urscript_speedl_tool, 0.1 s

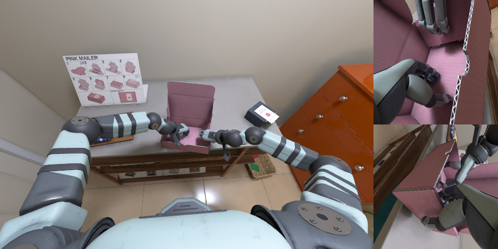R 113 651 346, 10 92 37, -95 -2 32, 37, tips 13 17 104, 18 66 105, 4 67 105, -10 73 102. L -22 681 376, -4 100 -4, -71 -6 -70, 40, tips 12 -13 105, 18 -65 105, 3 -66 105, -11 -66 102. Base. Head -4 56. Camera 1497, 0 83 56, 100 0 0

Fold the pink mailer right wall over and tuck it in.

speedl(in_tool([-0.028, 0.000, 0.033, -0.11, -0.49, -0.33]), a=5) # right
rq_move(162) # right
set_thumb([0.000, 0.000, 0.000]) # right
set_index([0.000, -0.014, 0.009]) # right
set_middle([0.000, -0.009, 0.008]) # right
set_ring([0.000, 0.000, 0.000]) # right
speedl(in_tool([0.000, 0.000, 0.000, 0.00, 0.00, 0.00]), a=5) # left
rq_move(127) # left
set_thumb([0.000, 0.000, 0.000]) # left
set_index([0.000, 0.000, 0.000]) # left
set_middle([0.000, 0.000, 0.000]) # left
set_ring([0.000, 0.000, 0.000]) # left
set_base([0.000, 0.000, 0.00])
set_head([0.00, 0.00])
